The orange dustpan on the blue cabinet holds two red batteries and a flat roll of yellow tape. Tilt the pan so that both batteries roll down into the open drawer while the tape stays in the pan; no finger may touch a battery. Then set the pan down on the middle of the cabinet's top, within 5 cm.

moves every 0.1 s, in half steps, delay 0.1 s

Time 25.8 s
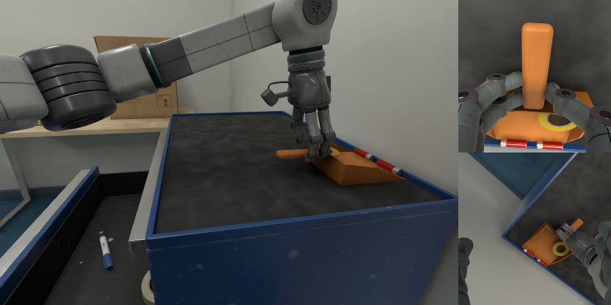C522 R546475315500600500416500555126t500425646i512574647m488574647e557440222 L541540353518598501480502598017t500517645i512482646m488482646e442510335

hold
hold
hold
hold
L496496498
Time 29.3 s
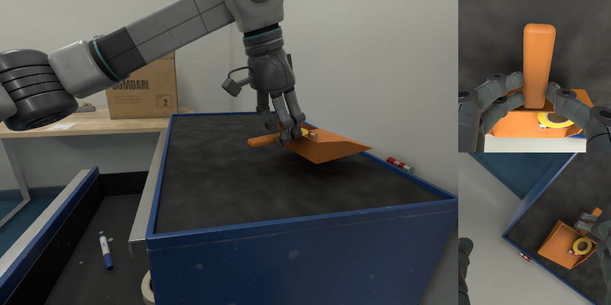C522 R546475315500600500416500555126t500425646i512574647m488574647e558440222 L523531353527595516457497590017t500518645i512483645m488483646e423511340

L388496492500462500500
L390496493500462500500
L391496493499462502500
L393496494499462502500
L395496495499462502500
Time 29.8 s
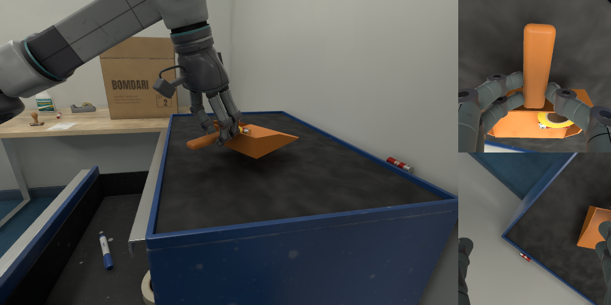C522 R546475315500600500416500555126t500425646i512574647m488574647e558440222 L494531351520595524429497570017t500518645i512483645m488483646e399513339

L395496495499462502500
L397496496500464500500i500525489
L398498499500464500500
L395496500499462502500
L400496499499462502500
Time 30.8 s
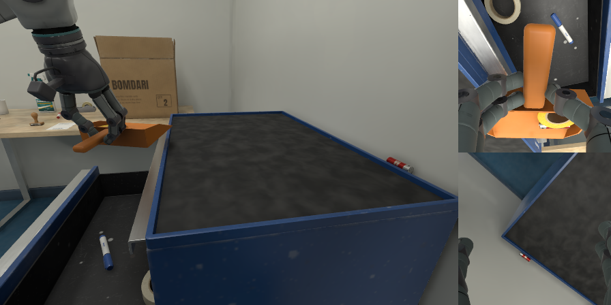C522 R546475315500600500416500555126t500425646i512574647m488574647e558440222 L439533353501595531401498510017t500518645i512483646m488483646e354508318

L437570503499476502500
L458588501500484500500
L471600500502490501500
L486606498
L497604497500498500500
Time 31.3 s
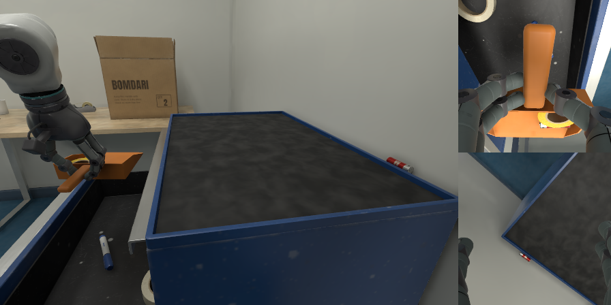C522 R546475315500600500416500555126t500425646i512574647m488574647e558441222 L426555354495595530400497494017t500518645i512483646m488483646e341502304

L500608496
L502608496
L501606498
L501604498
L500596496
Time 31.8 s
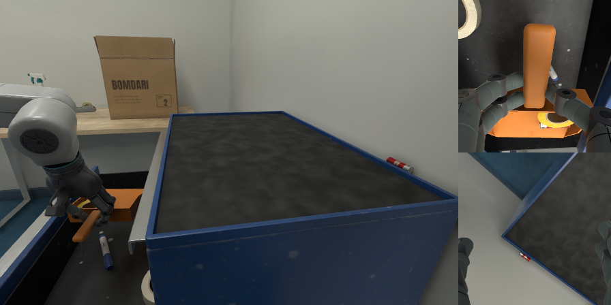C522 R546475316500600500416500555126t500425646i512574647m488574647e558440222 L426585354495595530400497493017t500518645i512483646m488483646e342505306

L500588496
L501574498
L502558496
L502538496
L499522497
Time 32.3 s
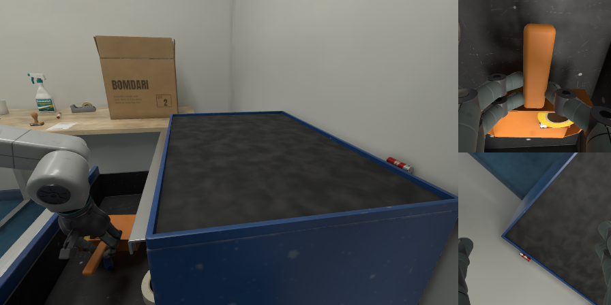C522 R546475316500600500416500555126t500425646i512574647m488574647e558440222 L426606354495595530400497493017t500518645i512483646m488483646e346512310

L499508497
hold
hold
Lt500468482
L501496498502500501500
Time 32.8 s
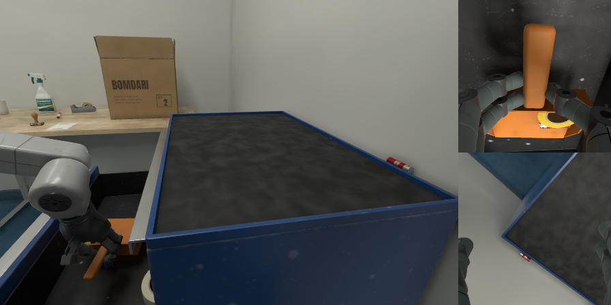C522 R546475315500600500416500555126t500425646i512574647m488574647e558440222 L426608354495595530400497493017t500518645i512483646m488483646e346514311

L500494500497500501500
L502492501491500500500
L500488504486500498500
L499486506483500499500
L499486506483500499500
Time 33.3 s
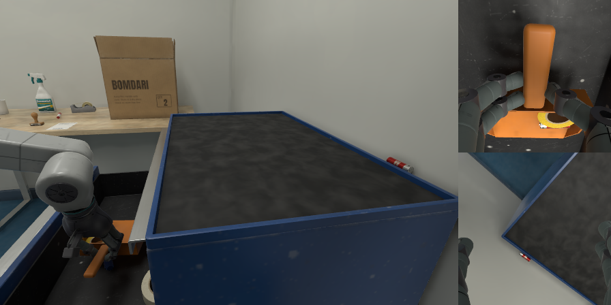C522 R546475315500600500416500555126t500425646i512574647m488574647e558440222 L426607355496597522400497493017t500518645i512483646m488483646e347514311

L501490503486500498500
L499492502492500499500
hold
hold
hold
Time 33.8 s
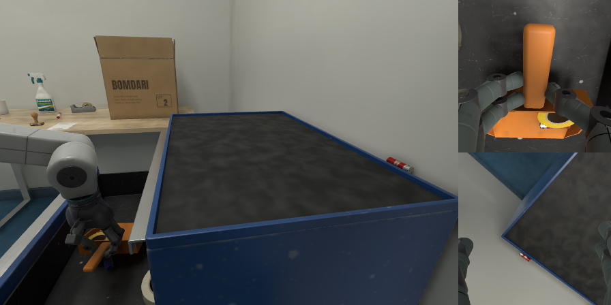C522 R546475315500600500416500555126t500425646i512574647m488574647e558440222 L426606356497599514400497494017t500518645i512483646m488483646e347514312

hold
hold
L501496498i500524490
hold
hold
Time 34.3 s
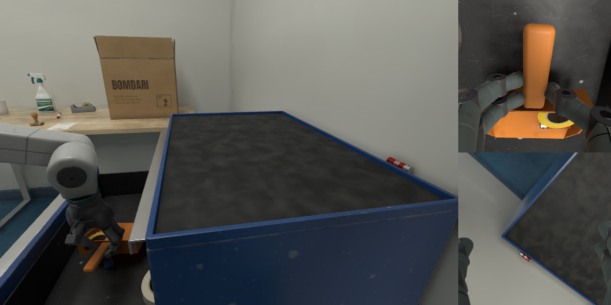C522 R546475315500600500416500555126t500425646i512574647m488574647e558440222 L426606356497599514400497494017t500518645i512483646m488483646e347514312

hold
L500494500497500501500
L500492500494500499500
L499492502492500499500
L499494502494500499500
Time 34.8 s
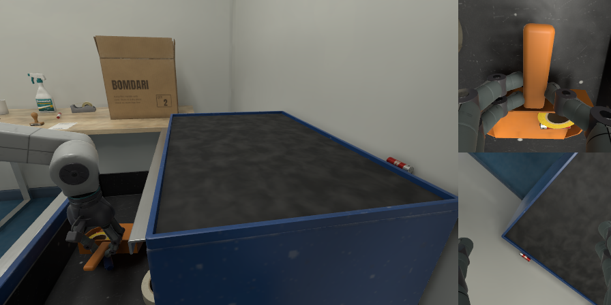C522 R546475315500600500416500555126t500425646i512574647m488574647e558440222 L426606356497599510400497494017t500517645i512483646m488483646e348515312

hold
hold
hold
hold
hold
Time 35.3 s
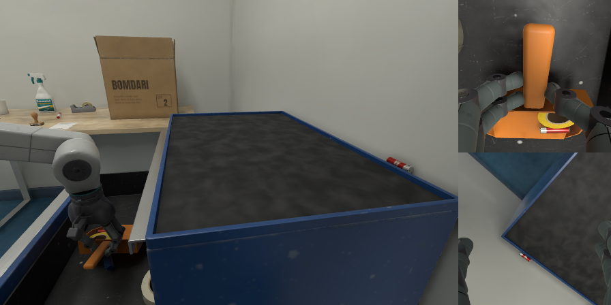C522 R546475315500600500416500555126t500425646i512574647m488574647e558440222 L426605356497600508400497494017t500517645i512483646m488483646e348515312

hold
hold
hold
hold
hold
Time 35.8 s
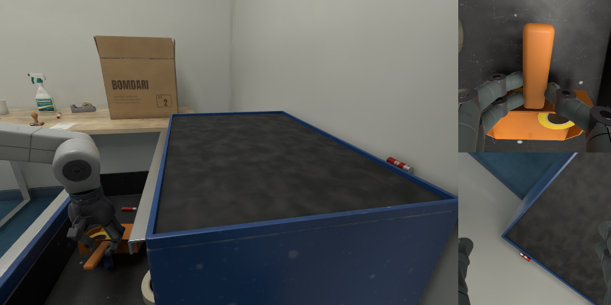C522 R546475315500600500416500555126t500425646i512574647m488574647e558440222 L426605356497600508400497494017t500517645i512483646m488483646e348515312

L503496499
hold
hold
hold
hold
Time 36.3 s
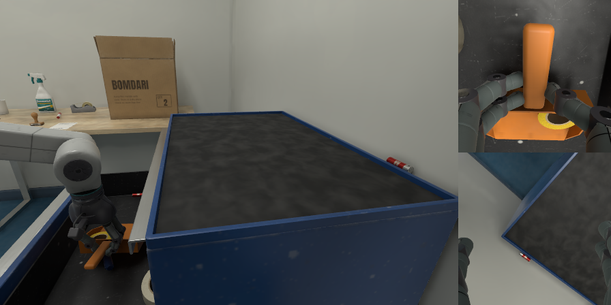C522 R546475315500600500416500555126t500425646i512574647m488574647e558440222 L426606357497600508400497494017t500517645i512483646m488483646e348515312

hold
hold
hold
hold
hold
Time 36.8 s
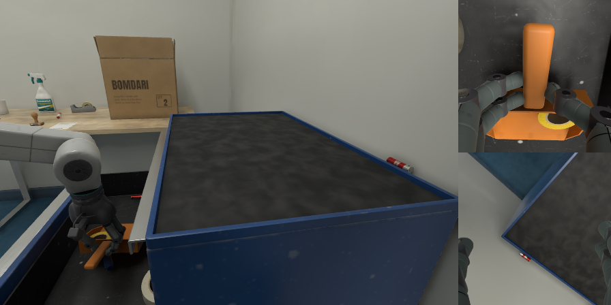C522 R546475315500600500416500555126t500425646i512574647m488574647e558440222 L426605356497600508400497494017t500517645i512483646m488483646e348515312

hold
hold
R503498488 L499486497504500500500
R504498480e518506493 L499472497509500500500
R507496470e530510487 L499450502513500499500
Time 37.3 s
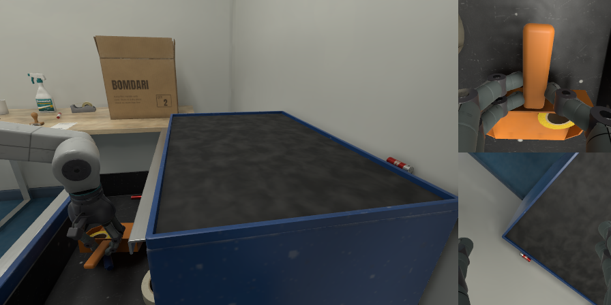C522 R546475314500600500416500555126t500425646i512574647m488574647e559441221 L426603357497599511400498494017t500517645i512483646m488483646e347514312

R507496464 L498432504513500501500
R508498462 L497416507513500501500
R507498464 L495404511513500501500
R507498464 L495396515
R508498462e523508477 L496394518
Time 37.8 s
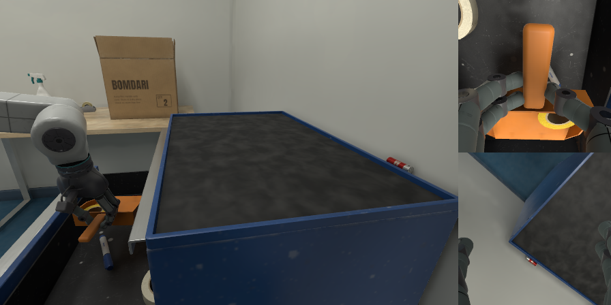C522 R548475306500600500416500555126t500425646i512574647m488574647e565441215 L425584359497598521400498494017t500517645i512483646m488483646e344507308

R507498464e530516482 L496396518
R508498466e526514485 L496392518
R506496472 L497392516
R503496479 L497392516
R501498487 L496396518
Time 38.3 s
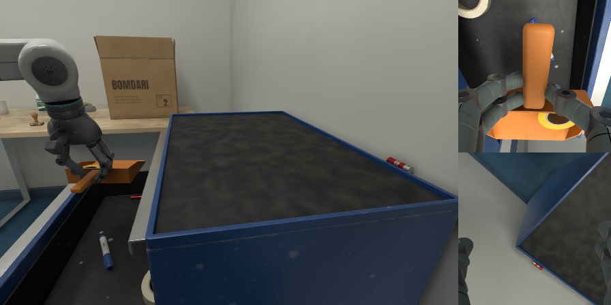C522 R550475299500600500416500555126t500425646i512574647m488574647e571443209 L424557364497598521400498494017t500517645i512483646m488483646e343504307

L496398518
L505404513500502500500
L516416507502506501500e528508536
L533438499502512501500
L550458491502518501500
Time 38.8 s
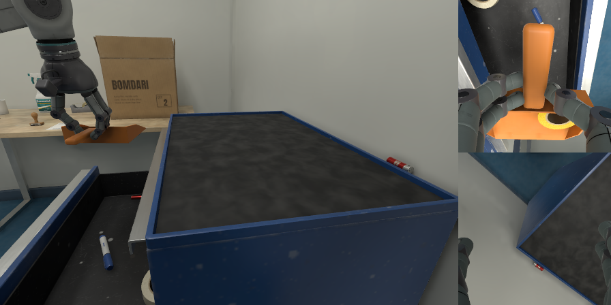C522 R550475298500600500416500555126t500425646i512574647m488574647e571443208 L427533368498598521400498498017t500517645i512483646m488483646e349506314

L568480484500524500500
L580492478500528500500
L592496475500532500500
L599496474502536501500
L605496474502538501500
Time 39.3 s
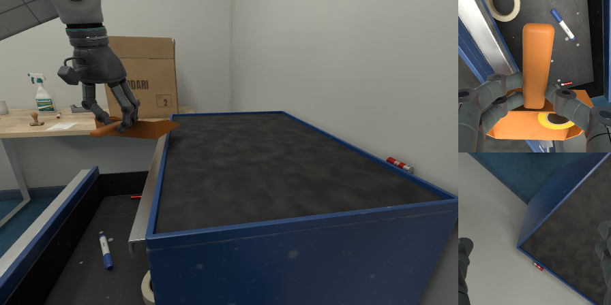C522 R550475298500600500416500555126t500425646i512574647m488574647e571443208 L446530364503598521402498521017t500517645i512483646m488483646e360509324

L607496475501538498500e583510545
L609496476501540498500e581494540
L606496477501538498500e580490536
L608496478501538498500e590496533
L609496481500538500500e586490527
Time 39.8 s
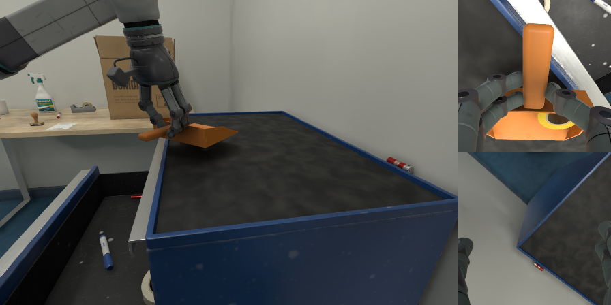C522 R550475298500600500416500555126t500425646i512574647m488574647e571443208 L474531358510598518416498554017t500517645i512483646m488483646e381510335

L611496481501538498500e591480523
L611496481503538499500e593484517
L611498481501538498500e597494512
L610496483501538498500
L608496484501536498500
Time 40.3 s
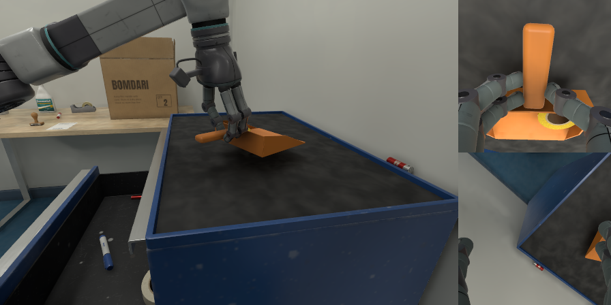C522 R550475298500600500416500555126t500425646i512574647m488574647e571443208 L504530354516598514439499579017t500517645i512483646m488483646e404507340

L602496486503534499500
L597496488501532498500
L588496489501530498500
L579500489500528500500
L569506491502524501500
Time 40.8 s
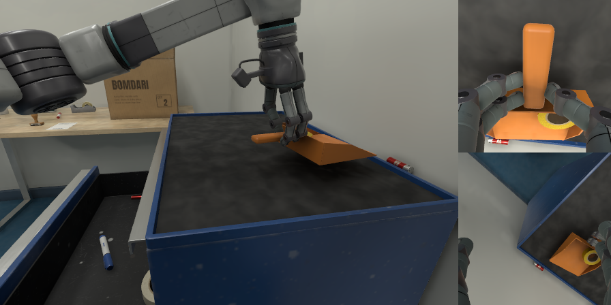C522 R550475298500600500416500555126t500425646i512574647m488574647e571443208 L529530351519598508465499594017t500517645i512483646m488483646e428505339

L559514491502518501500
L546518494502514501500
L530518496499510502500
L519516497499506502500
L508512497
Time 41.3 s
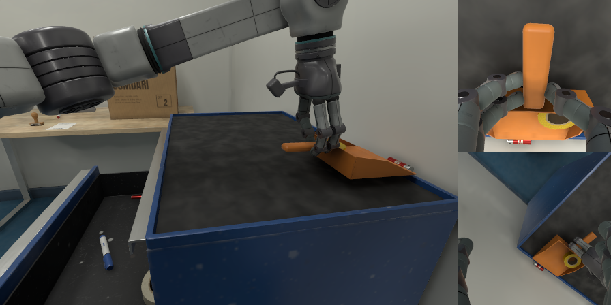C522 R550475298500600500416500555126t500425646i512574647m488574647e571443208 L542535350517598505479498598017t500517645i512483646m488483646e442504335

L501506498
L496500498
hold
hold
hold
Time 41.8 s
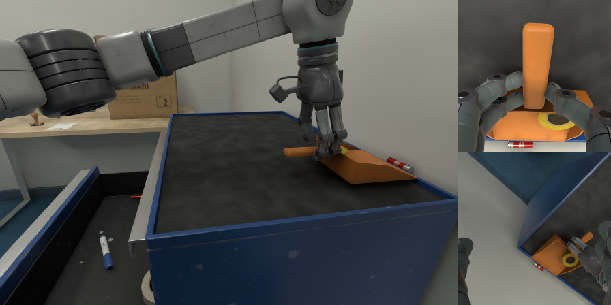C522 R550475298500600500416500555126t500425646i512574647m488574647e571443207 L543537350517598506479498598017t500517645i512483646m488483646e443505334

hold
hold
R495494496 L496496498
hold
hold
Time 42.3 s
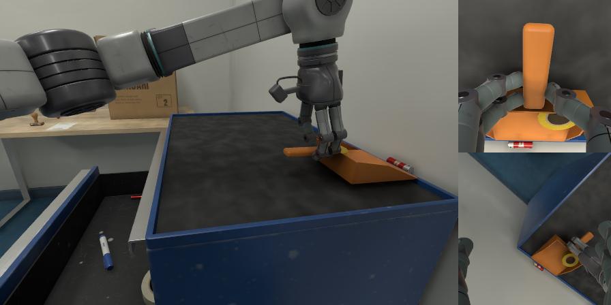C522 R550475298500600500416500555126t500425646i512574647m488574647e571443207 L543537350517598506479498598017t500517645i512483646m488483646e443505334

hold
hold
L500498500501500503500
L504498502
L505496504
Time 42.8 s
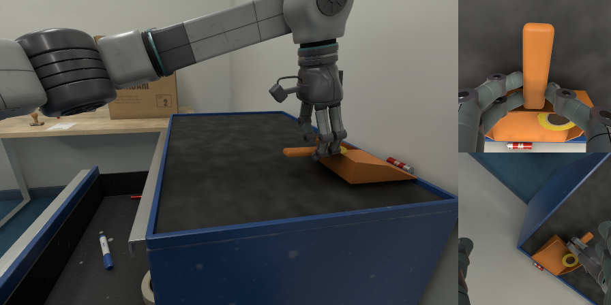C522 R550475298500600500416500555126t500425646i512574647m488574647e571443207 L543537350516598506479498598017t500517645i512483646m488483646e443505334

L501496507500500500500
L498496510
L497496512
L497496512
L497496512
